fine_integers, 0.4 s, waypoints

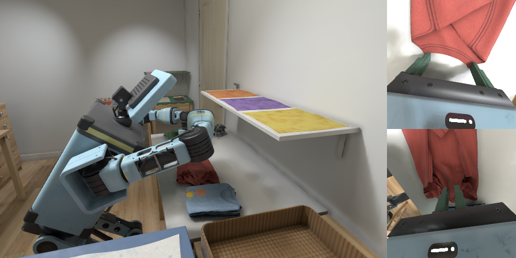R 486 1 110, 1 5 -100, 100 -6 0, 15. L 504 338 15, -2 -25 -97, -100 6 1, 95. Base. Camera 234 -948 598, 22 92 -33, 97 -24 -1
48617,139,10981,-22673,-21259,-638,1512,50358,33836,1536,20169,-21402,2505,9509,0,0,0

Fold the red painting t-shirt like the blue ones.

49194,-260,10855,-22469,-21438,-635,2012,50400,33973,2443,20137,-21579,2410,8709,10,16,0
